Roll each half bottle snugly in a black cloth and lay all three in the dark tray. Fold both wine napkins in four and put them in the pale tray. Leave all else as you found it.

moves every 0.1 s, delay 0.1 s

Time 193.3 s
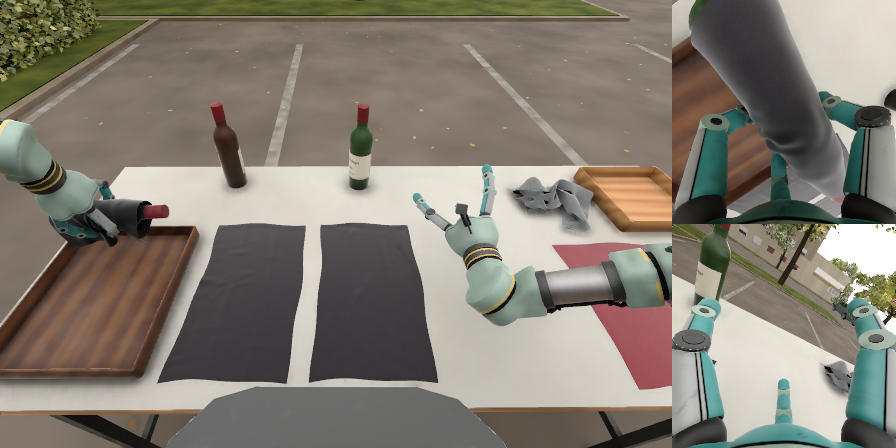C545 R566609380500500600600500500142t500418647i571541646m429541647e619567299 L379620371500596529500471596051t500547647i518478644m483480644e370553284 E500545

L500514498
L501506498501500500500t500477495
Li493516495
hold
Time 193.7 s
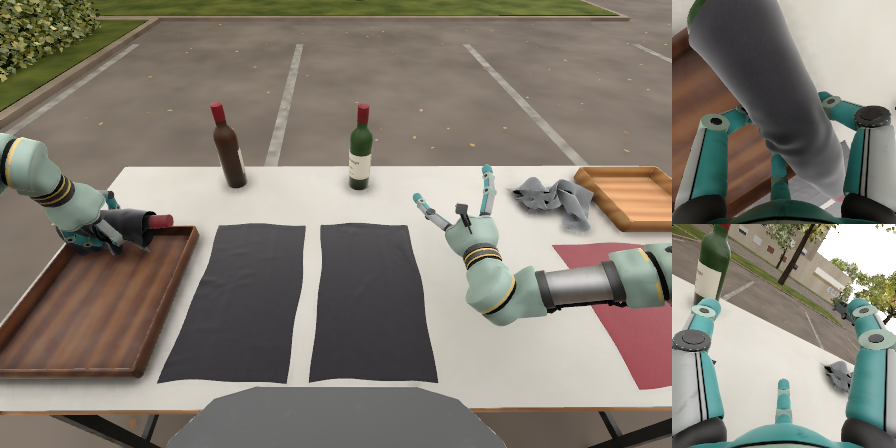C545 R566609380500500600600500500142t500418647i571541646m429541647e619567299 L379625371500596529500471596051t500546647i518478644m483480644e370555284 E500545

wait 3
L503497499
L503498500
hold
L502496499
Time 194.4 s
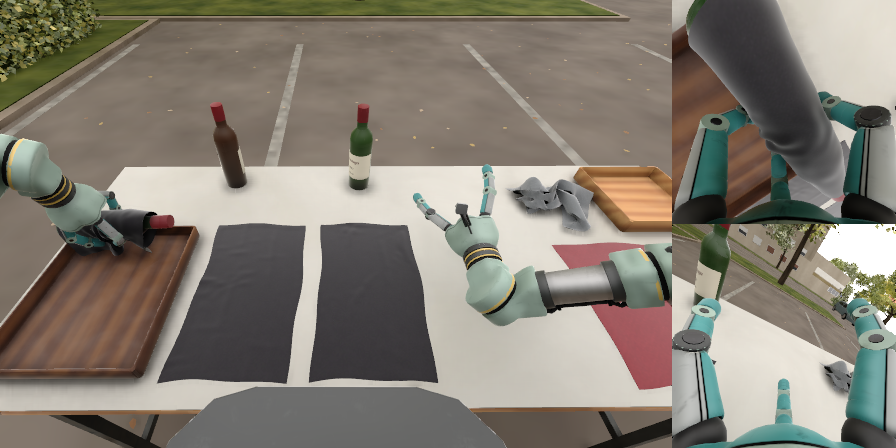C545 R566609380500500600600500500142t500418647i571541646m429541647e619567299 L379625371500596529500471596051t500546646i518478644m483480644e370555285 E500545

hold
hold
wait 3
L501497499500500501500
L501498500500499503500
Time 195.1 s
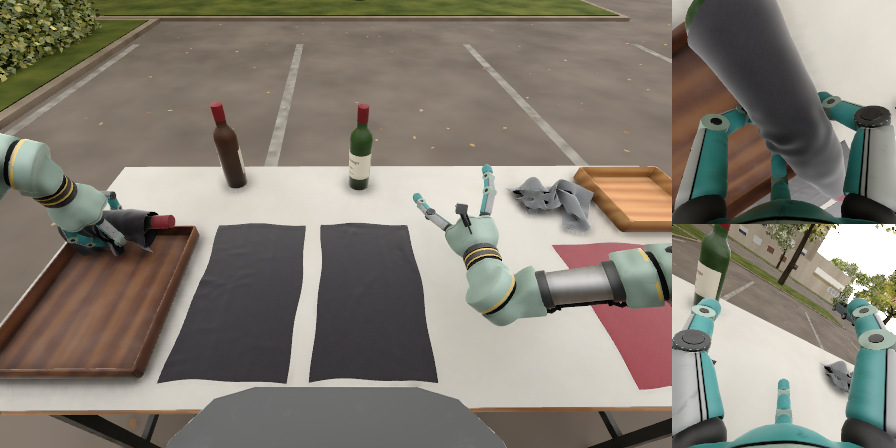C545 R566609380500500600600500500142t500418647i571541646m429541647e619567299 L379625371500596529500471596051t500546646i518478644m483480644e370555285 E500545

L500500502501499504500
L500502503501498505500
L501503502501498506500
L501503501500498506500
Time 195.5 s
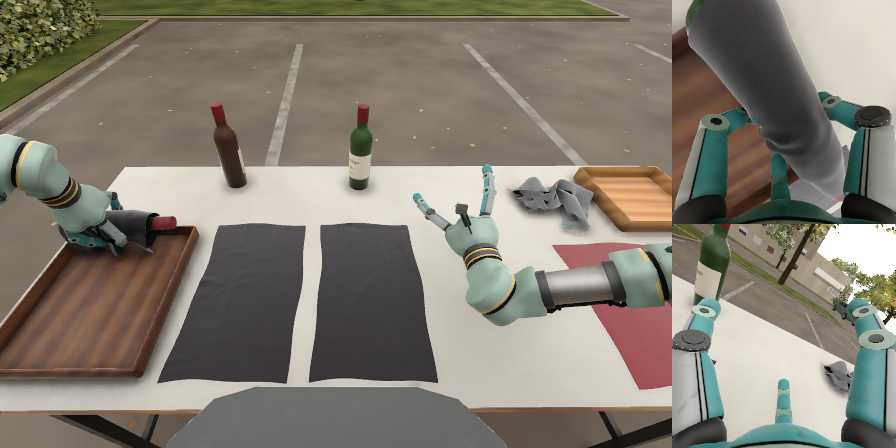C545 R566609380500500600600500500142t500418647i571541646m429541647e619567299 L379627373495595529500471596051t500546646i518478644m483480644e371555287 E500545

L501503500500499506500e506498509
L501503499500499505500
L501503499
L502504498
